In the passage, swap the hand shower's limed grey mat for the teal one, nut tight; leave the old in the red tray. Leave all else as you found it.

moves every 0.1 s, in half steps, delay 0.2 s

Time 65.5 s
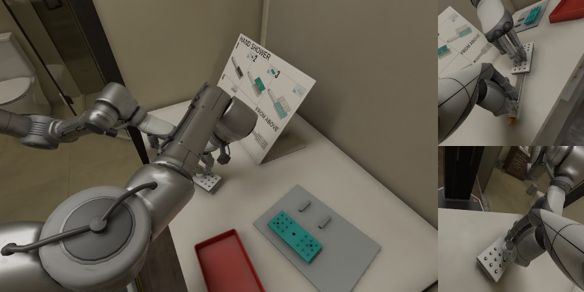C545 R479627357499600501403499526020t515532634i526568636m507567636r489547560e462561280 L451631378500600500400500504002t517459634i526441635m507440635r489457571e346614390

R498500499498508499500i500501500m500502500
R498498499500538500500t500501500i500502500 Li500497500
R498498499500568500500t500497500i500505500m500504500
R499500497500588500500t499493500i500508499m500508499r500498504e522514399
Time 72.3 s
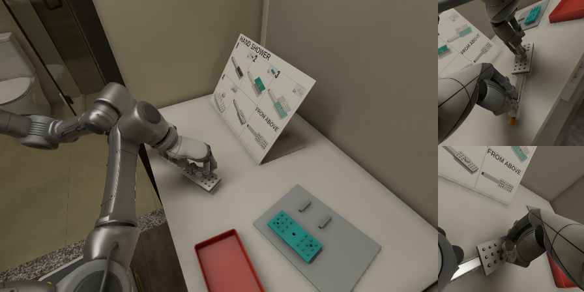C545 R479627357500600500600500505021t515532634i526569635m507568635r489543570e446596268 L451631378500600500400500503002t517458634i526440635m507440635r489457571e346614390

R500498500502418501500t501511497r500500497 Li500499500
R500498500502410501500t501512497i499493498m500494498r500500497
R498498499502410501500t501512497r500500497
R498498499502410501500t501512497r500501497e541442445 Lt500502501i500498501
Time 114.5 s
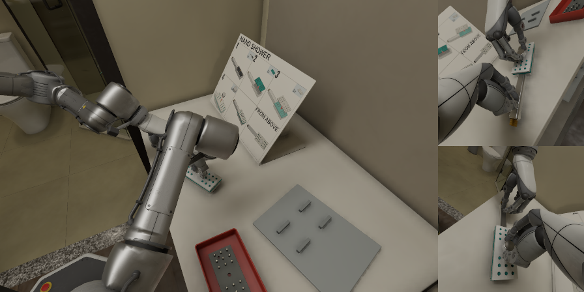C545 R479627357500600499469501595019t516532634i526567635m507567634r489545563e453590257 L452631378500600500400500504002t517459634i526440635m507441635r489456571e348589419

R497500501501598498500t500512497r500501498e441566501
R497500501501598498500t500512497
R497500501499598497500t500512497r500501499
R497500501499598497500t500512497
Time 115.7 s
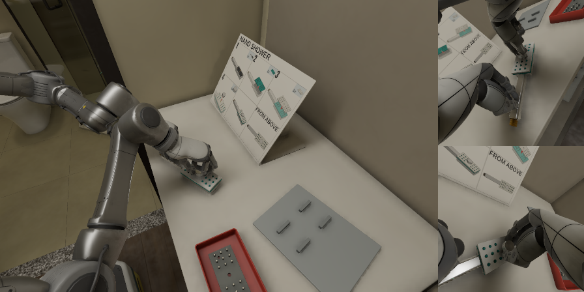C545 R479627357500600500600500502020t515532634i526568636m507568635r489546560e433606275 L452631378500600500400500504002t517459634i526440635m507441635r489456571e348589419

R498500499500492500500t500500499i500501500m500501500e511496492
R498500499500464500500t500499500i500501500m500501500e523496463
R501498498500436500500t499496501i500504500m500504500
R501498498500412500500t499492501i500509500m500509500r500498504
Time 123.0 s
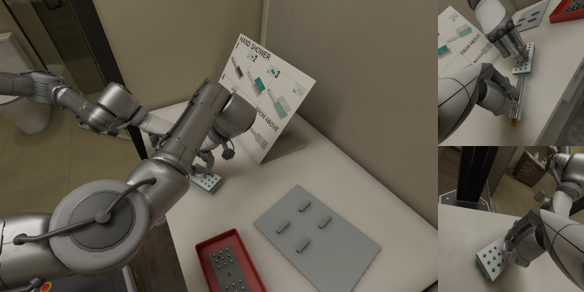C545 R479627357500600500402500520024t515529634i526568636m507569635r489544571e460565283 L452631378500600500400500504002t517459634i526440635m507441635r489456571e348589419

R498500499500532500500t501514496i499494498m500495498r500500497 Lt499503501
R499500497500558500500t501514496i499493498m500495498r500500497
R498498499500582500500t501514496m500496499r500500497
R499498497501594498500t501513496r500500497e511534394
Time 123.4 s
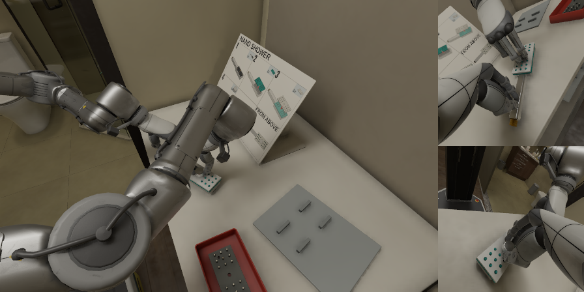C545 R479628357500600499410501543019t515531634i526567635m507567634r489544568e462568275 L452631378500600500400500504002t517459634i526440635m507441635r489456571e348589419

R499498497503598499500t501513496r500501497
R498498499503600499500t501513497r500501497
R498498499503598499500t500513497r500501497
R496498500503598499500t500513497r500501497
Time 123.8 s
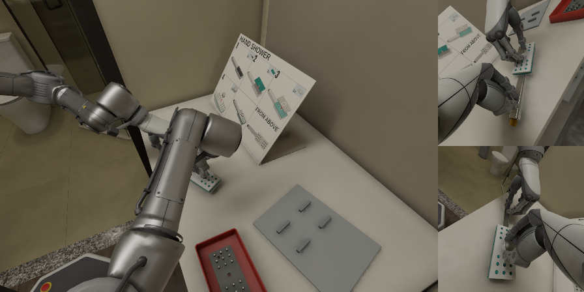C545 R479628357500600498461502592019t515532634i526567635m507567634r489544564e463575253 L452631378500600500400500504002t517459634i526440635m507441635r489456571e347589419

R496500500503598499500t500513497m499495498e461568476
R497500501504598497500t500513496r500501499
R496498503502598496500t500513496r500501499
R496498503501598498500t500512496
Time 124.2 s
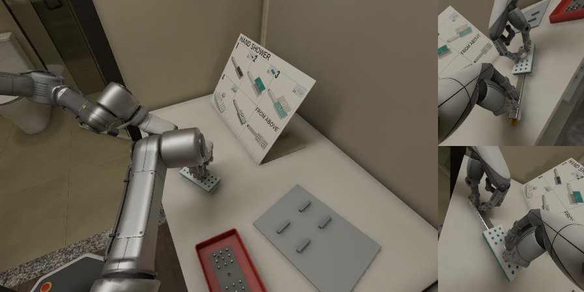C545 R479628356499600499533501595019t515532634i526567635m506567634r489546561e455588247 L452631378500600500400500504002t517459634i526440635m507441635r489456571e348589419

R496498503499600497500t500512497
R496498503499600497500t500512497
R498498504499598497500t500512497
R496498503497582496500t500512497e466514581
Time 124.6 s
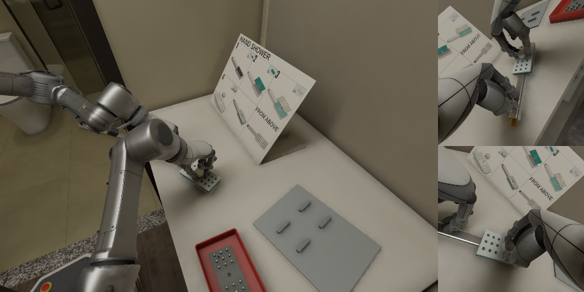C545 R479628356499600501588501548019t516532634i526567635m506567634r489546560e444600259 L452631378500600500400500504002t517459634i526440635m507441635r489456571e348589419

R497498501496560498500t500511497i499494498m500496498
R497498501498536499500t500505499i500497499m500498499
R499498502498516499500t500499500i500499500m500499500
Ri499500500m500501500
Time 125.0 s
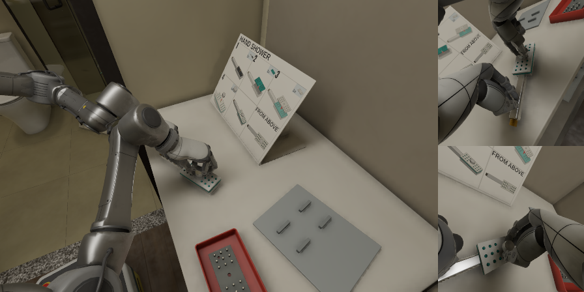C545 R479628356499600501600501503019t516532634i526568635m506567634r489546560e438603272 L452631378500600500400500504002t517459634i526440635m507441635r489456571e348589419

R499498502498502499500t500499500i500501500
R498498499498480499500t500499500
R498500499500448500500t500498500i500502500m500501500
R501500498500422500500t499495500i500506500m500505500r500499502
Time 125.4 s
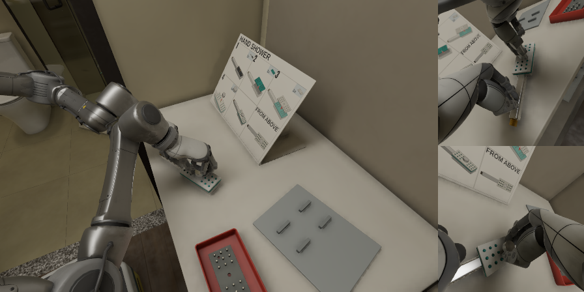C545 R479627357500600499600500507023t515530634i526569636m506570635r489546560e439602271 L452631378500600500400500504002t517458634i526440635m507441635r489456571e348589419

R501498498502404501500t499493500i500509500m500510500r500499505e549470413
R501498498501396503500r500498508
R501498498501396503500m501504500r500498507
R501498498504394502500r500499505
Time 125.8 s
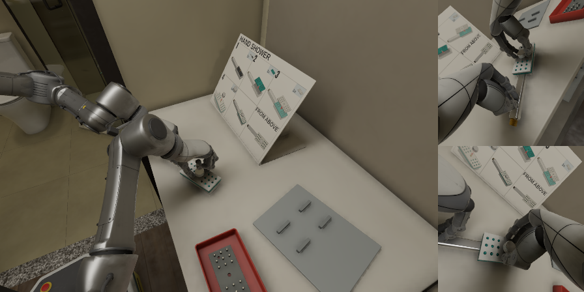C545 R478628357500600498574501568038t514524634i526577636m506578635r489545565e448597255 L452631378500600500400500503002t517458634i526440635m507441635r489456571e348589419

R501498498503394504500r500500503
R502498496503396504500r500500502
R504496497503396504500
R503496499501396503500
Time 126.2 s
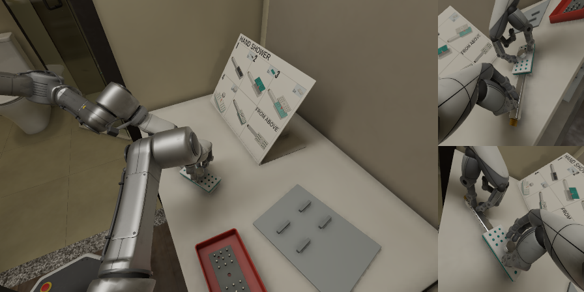C545 R478628356501600498494502600040t514523634i526579636m507579635r489544571e459581247 L452631378500600500400500503002t517459634i526440635m507441635r489456571e348589419

R502494501501396503500
R499494502500394504500
R498496504500394504500i500499500
R498496504498404504500t501504500i500495500m500497500
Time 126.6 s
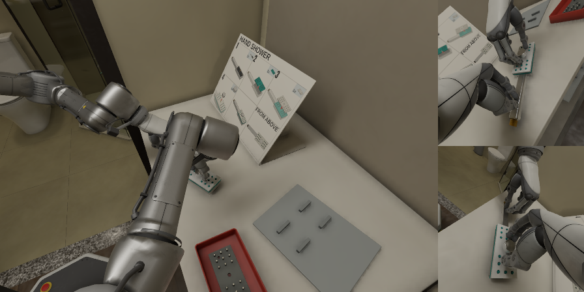C545 R479628356501600500432501573040t514523634i526579636m507578635r489544571e464569261 L452631378500600500400500504002t517459634i526440635m507441635r489456571e348589419

R497496501499416502500t501507500i500492500m500493500
R496496500499444502500t502510500i500493500m500490500
R496496498497478501500t501508500i500494499m500496500
R499498497t500498500i500495500m500496500 Lt499503500
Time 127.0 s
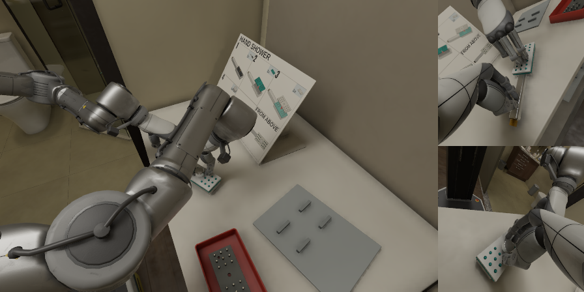C545 R479628357499600501402499522027t515529634i526572636m507572635r489544571e461564281 L452631378500600500400500504002t517459634i526440635m507441635r489456571e348589419

Rt500502499i499498500m499500500
Rt500507498i499497499m500497499r500500499
R498498499500512500500t501511497i499496498m500497498r500500497 Lt499504501
R498500499500532500500t500506499i500498499m500498499 Lt500497499i500502499m500502499r500500499
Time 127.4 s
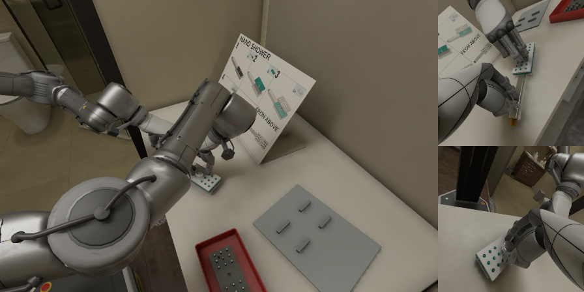C545 R479627357500600500402500521022t515530634i525568635m507568634r489544570e461563283 L452631378501600500400501504003t517459634i525441635m507441635r489456571e347589419

R498500499500558500500t500507499i500497500m500498500r500500497 Lt501491497i499504498m500504498r500500497
R498498499500582500500t500507499r500500497 Lt501487496i499506498m500506497r500500497
R499498497501594498500t500510498i499496499m500498500r500500497 Lt501488496r500500497
R499500497503598499500t501512497m500497499r500500497 Lt500491497r500500497
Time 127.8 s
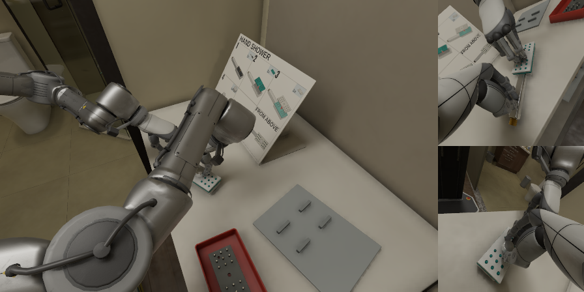C545 R479627357500600499418501558021t515530634i526567635m507567634r489544567e463568269 L452632378500600500400500504000t518455632i525444634m507444633r489456569e347589419

R498500499503598499500t501512496i499495498r500501497 Lt500492497r500500497
R498500499503598499500t501513496i499494498m500496498r500501497 Lt500492497r500500497
R496500500503598499500t500512497 Lt500492497r500499497
R496500500503598499500t500513497i499493498m499495498r500501498 Lt500492497r500499497
